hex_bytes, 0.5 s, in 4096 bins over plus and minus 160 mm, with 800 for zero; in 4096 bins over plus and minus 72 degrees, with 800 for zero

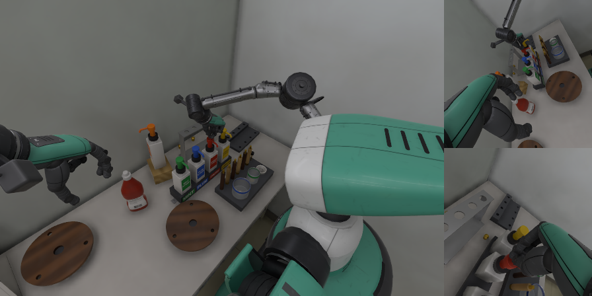R -12 555 656, -2 100 2, 64 0 76, 0, tips 14 45 123, 22 48 125, 5 48 124, -10 42 58, -22 41 53. L -233 336 235, 0 100 0, -37 0 -93, 53, tips 16 -13 125, 24 -81 126, 7 -81 126, -10 -40 66, -21 -39 60. Base. Camera 800, 5 69 72, 100 -7 0

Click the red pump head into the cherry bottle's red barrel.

8108106D1800800800C097D95CC8A383F9AB85080E9A88618027ED8418057ED83180080080080080080070C800800800800800800800800800800800800800800800800800800
